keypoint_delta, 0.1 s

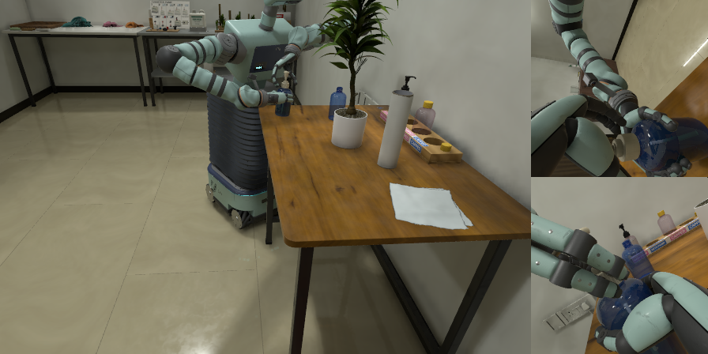R 90 379 1324, 41 21 89, 91 0 -41, 30, tips 19 19 102, 15 64 103, 2 59 105. L 80 325 1306, 18 86 -47, 88 7 47, 64, tips 5 8 102, 20 -69 105, 6 -69 105. Base. Camera 1180, 1 49 87, 100 -2 0

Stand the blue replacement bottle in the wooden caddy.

R499506499515498495488498506t501544477i502469492m502482492 L508488472474520551500523544t505487502i500500500m500499500 B500500500
